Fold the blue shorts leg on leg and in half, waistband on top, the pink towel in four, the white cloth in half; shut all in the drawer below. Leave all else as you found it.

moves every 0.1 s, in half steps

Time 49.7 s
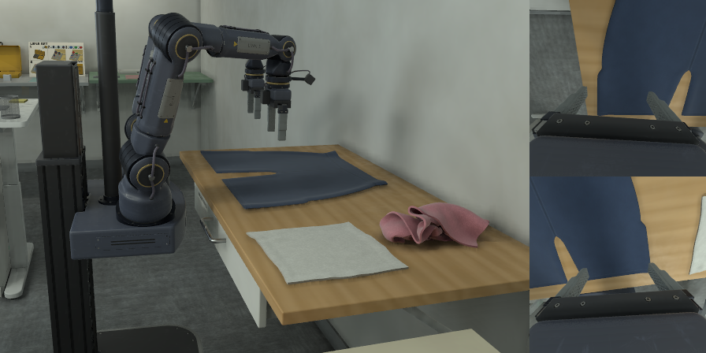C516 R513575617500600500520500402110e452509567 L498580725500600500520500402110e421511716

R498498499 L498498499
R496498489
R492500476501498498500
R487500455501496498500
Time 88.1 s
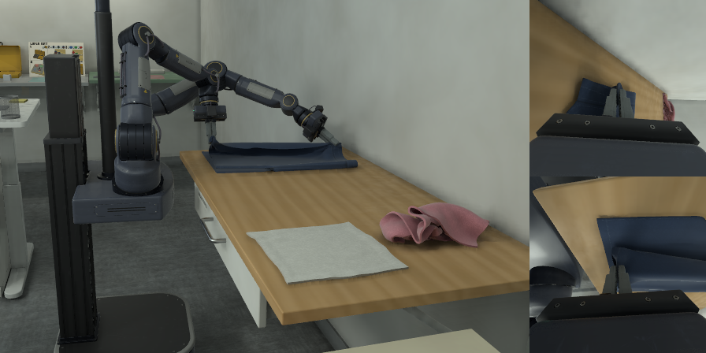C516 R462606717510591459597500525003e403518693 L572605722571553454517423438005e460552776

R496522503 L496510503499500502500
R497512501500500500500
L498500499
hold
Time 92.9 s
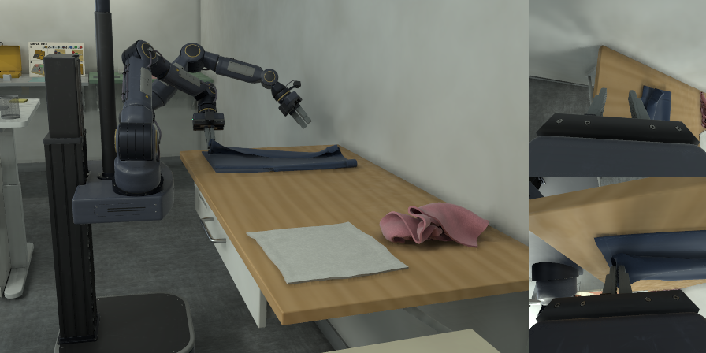C516 R461609721515572432598500521003e402533710 L550596771565571473524447419040e436536794

R496504503484500496500 L493492510506500501500
R497502501488500496500 L496496504
R497500501492502498500 L497496501502500501500
hold
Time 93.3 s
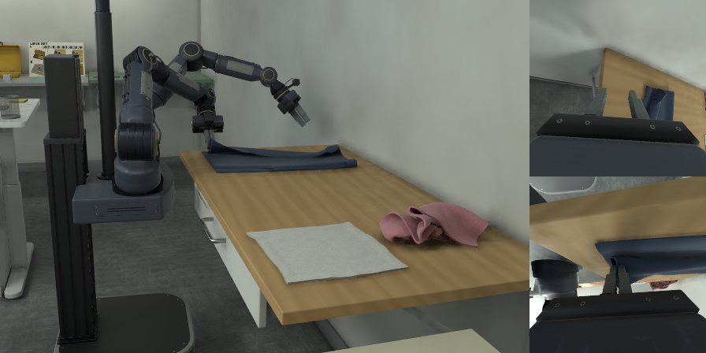C516 R460610722516565426598500521003e402537714 L549595773564572475524450417040e435535794

R499500497498500499500
hold
hold
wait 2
R496500498500500500540
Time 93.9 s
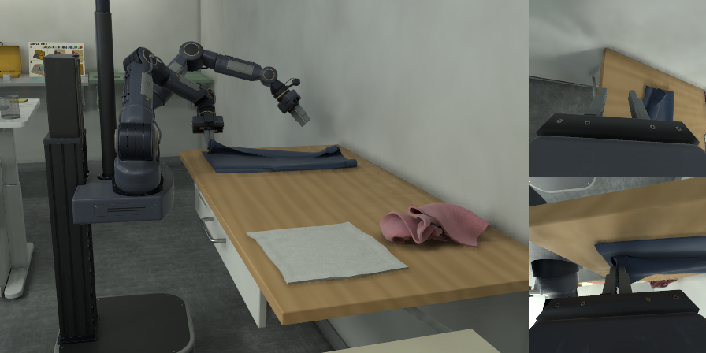C516 R460610721516564425598500521003e402538714 L549595773564572475524450417040e435535794

R496500498500500500540
R499500497500500500540
R499498497500500500540
R499498497500500500533
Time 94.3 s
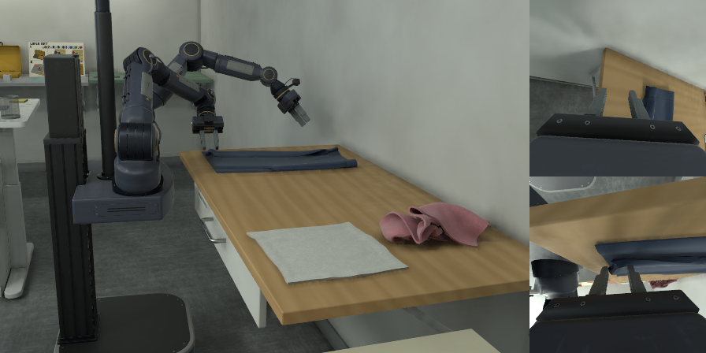C516 R460610721516564425598500521041e402538715 L549595773564572475524450417040e435535794

hold
hold
hold
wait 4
R496500503
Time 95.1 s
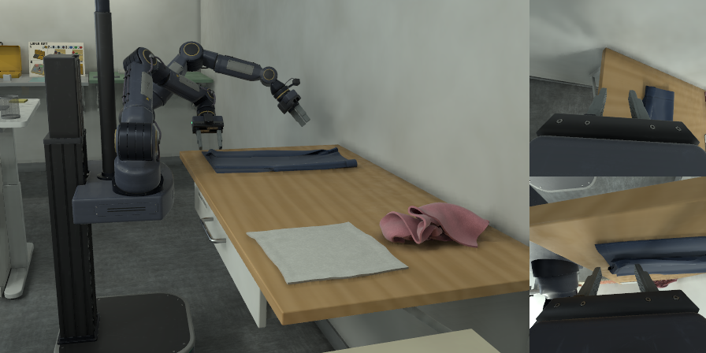C516 R460610722516564425598500522060e402538715 L549595773564572475524450417040e435535794

R495498511
R492498521
R488498528
R489498530
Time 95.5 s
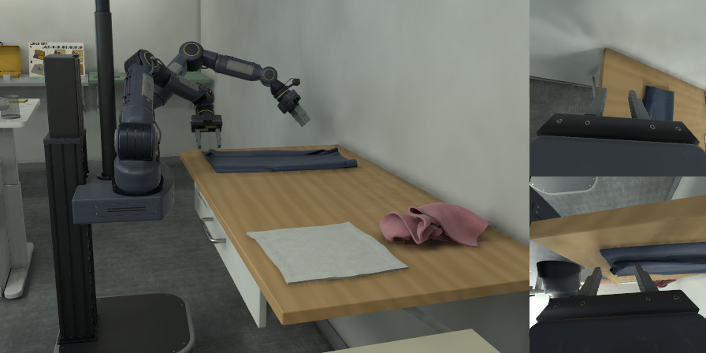C516 R458610727517564425598500522060e402540716 L549595773564572475524450417040e435535794

R489498530
R493494523506502501500
R495490515514502503500
R500482509521502504500
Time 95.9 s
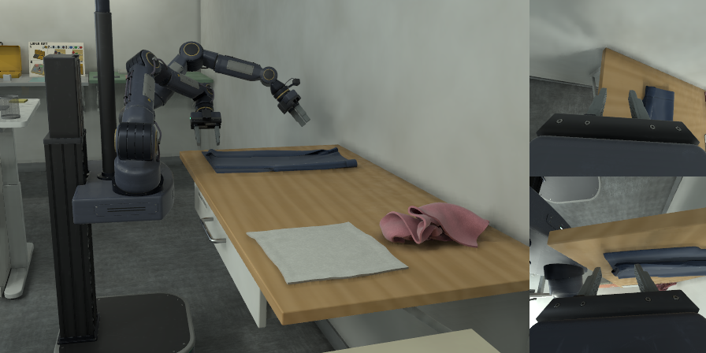C516 R457609732515569429598500521060e403540716 L549595773564572475524450417040e435535794

R501470507522502504500e503468477
R504462506521504504500
R504458506521504504500
R505464503516502504500
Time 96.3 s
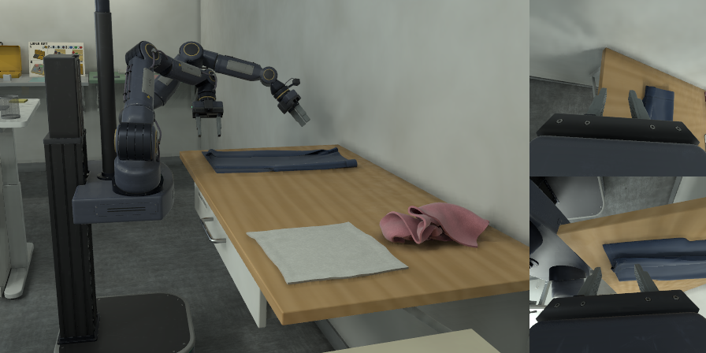C516 R458601734511580441598500518060e404532710 L549595773564572475524450417040e435535794

R504472500510500503500
R502482501506500501500
R500490500
hold
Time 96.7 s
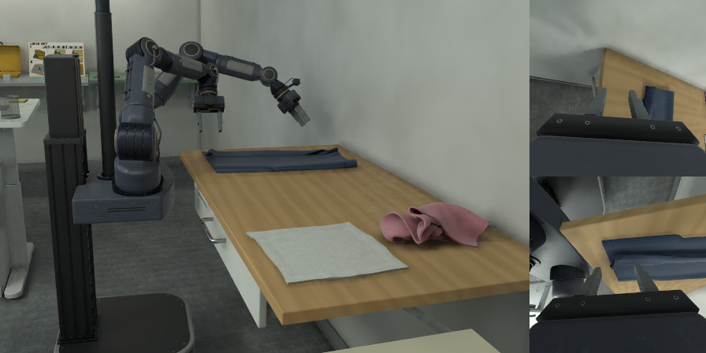C516 R459598734510582444598500518060e406529708 L549595773564572475524450417040e435535794

hold
hold
hold
R497500496
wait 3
R508500488504502500540
R521500477508502502540
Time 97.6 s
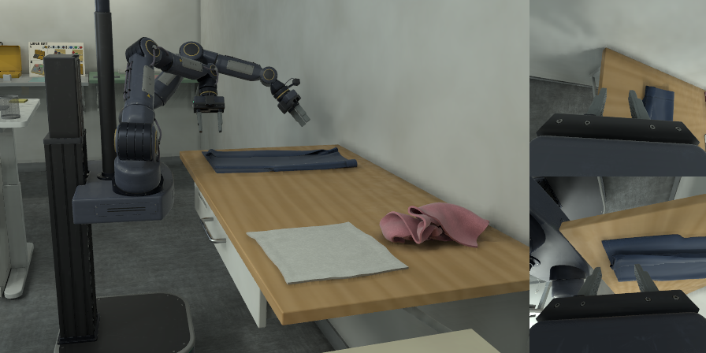C516 R460598733510582444598500518060e406529707 L549595773564572475524450417040e435535794

R533502465513502502540
R542502456517502502540
R550502449521502502540e522464460
R555502447525500504527e526464457
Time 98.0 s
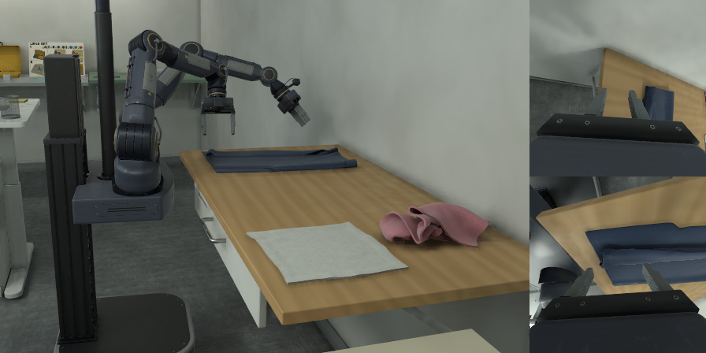C516 R469599725508589454599500516097e410522700 L550595773564572475524450417040e435535794

R558504446525502504500
R554506451525502504500
R551506456523502503500
R550506458523502503500
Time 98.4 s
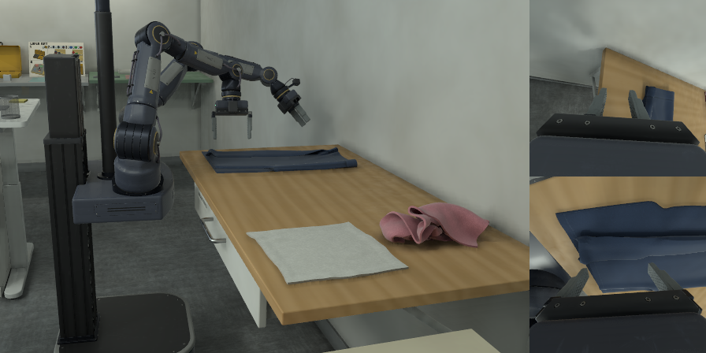C516 R481600715504596471599500515110e418515690 L549595773564572475524450417040e435535794

R552514459519502503500
R552524459517502502500
R547532463515502501500
R542536470515502501500e541506489
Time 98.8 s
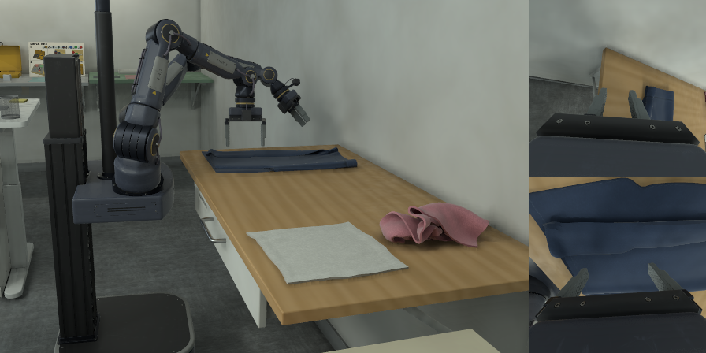C516 R492605706502599484599500513110e427514683 L549595773564572475524450417040e435535794

R530538481513502502500
R516536490509500500500
R506532496504500500500
R500526500
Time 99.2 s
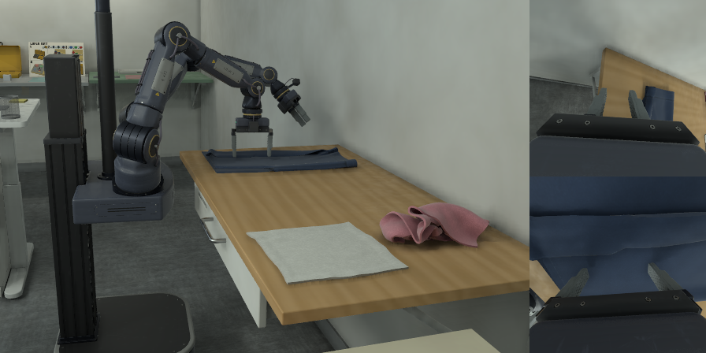C516 R497613704501600491599500513110e433515683 L549595773564572475524450417040e435535794

R499514506
R499502511
R496498521
R495498529
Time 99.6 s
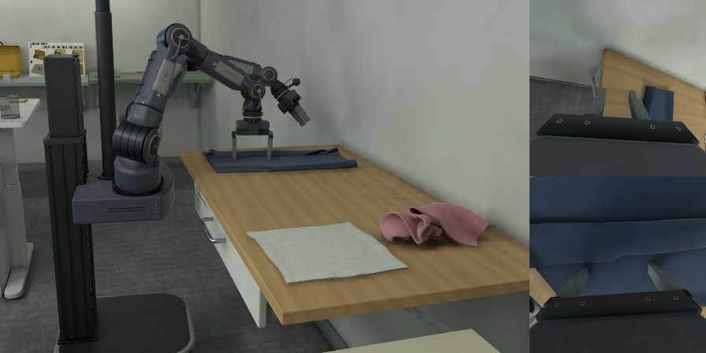C516 R497615707501600491599500513110e434517685 L549595773564572475524450417040e435535794

R494498535
R493498541
R491498545e496514527
R491498545e495514529
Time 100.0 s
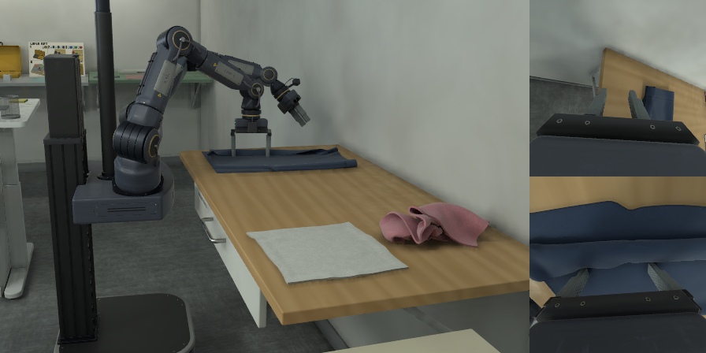C516 R496615716501600491599500513110e433519690 L549595773564572475524450417040e435535794

R492500543e496516525
R492498543e498514521
R493498541e499514520
R495498538e500514518
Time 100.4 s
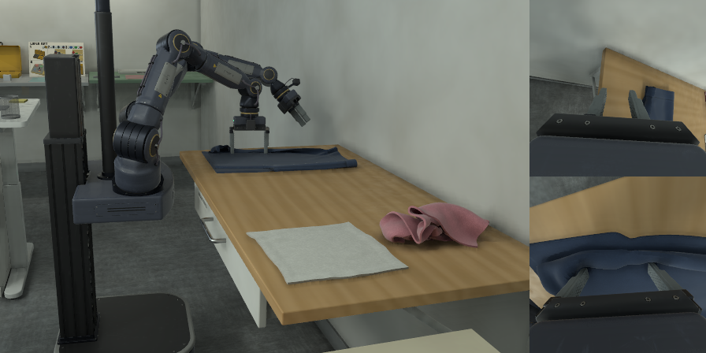C516 R494615726501600491599500513110e433522695 L549595773564572475524450417040e435535794

R494498535e500514518
R492494538
R492494538
R494494535
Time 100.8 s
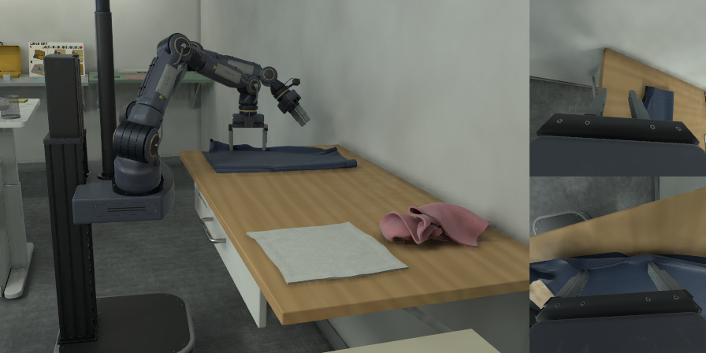C516 R493614734501600491599500513110e432525699 L549595773564572475524450417040e435535794

R496492531
R495488529
R496484525
R497478519
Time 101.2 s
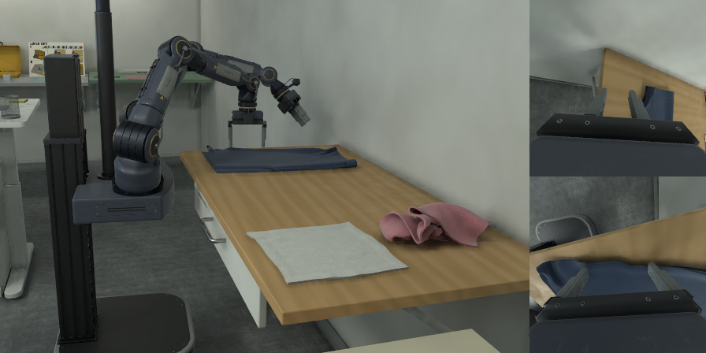C516 R492612741501600491599500513110e433527701 L549595773564572475524450417040e435535794

R500466513
R500458509
R502462505
R501474503
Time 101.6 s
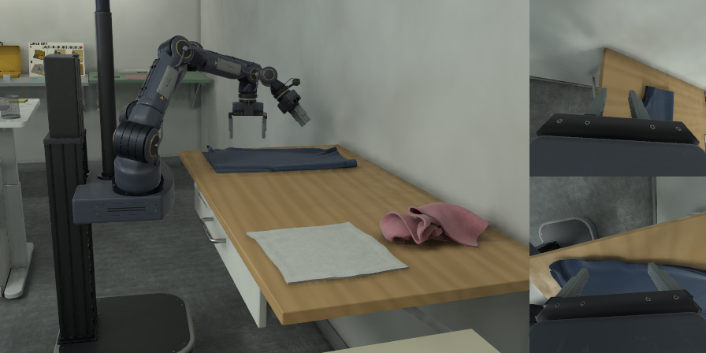C516 R492604744501600491599500513110e433526700 L549595773564572475524450417040e435535794

R500486500
hold
hold
R509494487503502499494e501498498 L497498496501502498525
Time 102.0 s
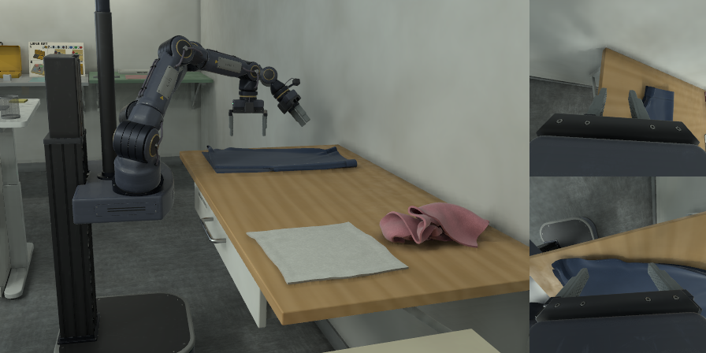C516 R493603744501600491599500513110e433526700 L549595773564572475524450417040e435535794

R521490475507504499500
R538486461509508500500 L500498496503504499500
R552482450512512499500 L501498494504506500500
R563480440516514499494 L503498490504508497500
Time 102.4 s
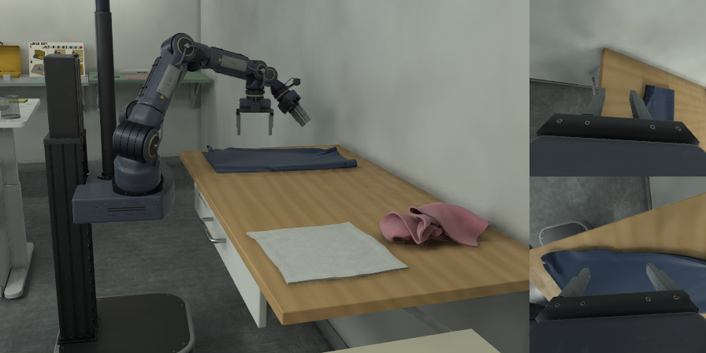C516 R501600737501600497600499507104e436524695 L550595773564572474521451415051e436536794

R569480434518514500500 L502496487504510496500
R571482435516516499494e542496461 L504498484504510497500
R571482439516516499500e542502465 L506498483504508497500
R572486442516516499494e547504463 L507498481504508497500
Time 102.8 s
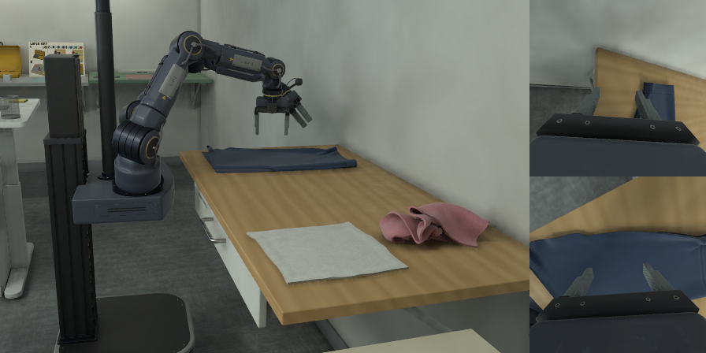C516 R516597723501600510600499495091e445522686 L551595770564572472514453413065e437537794

R574488441518516500500e550508462 L508496479506510496500
R574494445516516499494 L507498477508512497500
R576498446517516497500 L508500475509516500500
R578500447517518497494 L512500468513520502500
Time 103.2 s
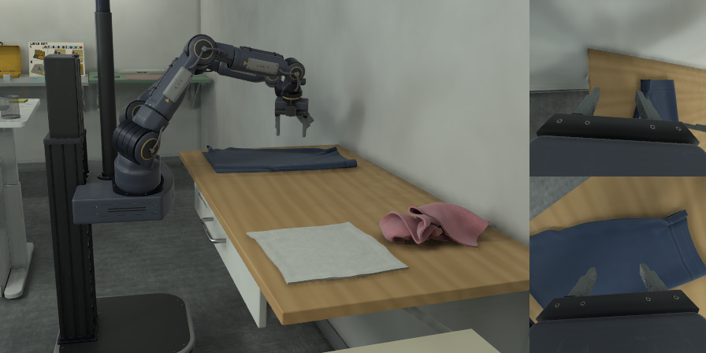C516 R533595712504598522599500483079e456524678 L553595766562572470505457410065e440539793

R580502446514518498500 L514502458519524503500
R584504444514518498494 L517502448521526504500
R585506446515518496500 L519504445519524503500
R582508452515518496500 L521504444519524503500
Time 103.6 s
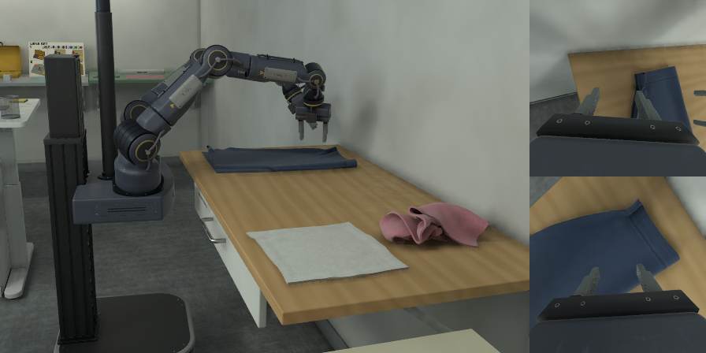C516 R551596700508595531595502470067e468532670 L557596756555578469489470405065e448542787

R580508455515518496500 L523506440521526504500
R572510464515518496500 L523506440519524503500
R565512472515518496500 L521506444519524503500
R555512485513516497497 L520506452517522502500
